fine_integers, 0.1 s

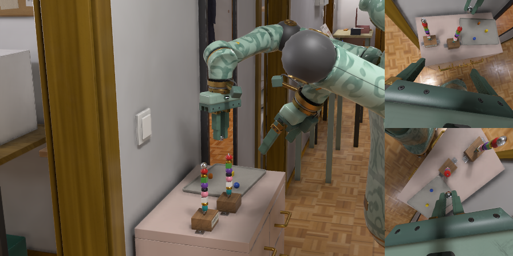R 531 -96 201, 1 0 -100, 67 74 1, 15. L 375 41 223, 48 -30 -83, -53 -85 0, 110. Camera 362 1358 617, 16 -95 -26, -99 -16 -2
53125,-9629,20118,11201,29245,77,1544,37475,4062,22318,27475,-7803,8491,11000

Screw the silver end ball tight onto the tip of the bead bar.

51716,-7765,20065,9267,29924,85,969,37477,4035,22321,27476,-7804,8492,11000
